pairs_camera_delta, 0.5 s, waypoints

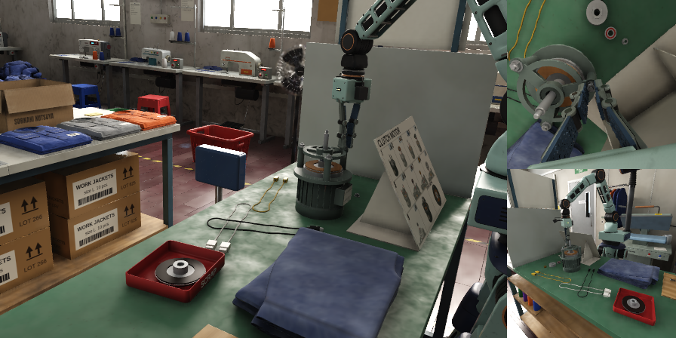R 271 -82 1309, -4 95 31, 86 -12 50, 13. Base. Camera 520, 5 -95 -31

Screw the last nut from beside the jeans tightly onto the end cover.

position x=-2 y=+1 z=+1 rotation rx=-2.8 ry=+58.8 rz=+19.3 grip=-13 | base forward=+0 left=+0 turn_left=+0.0
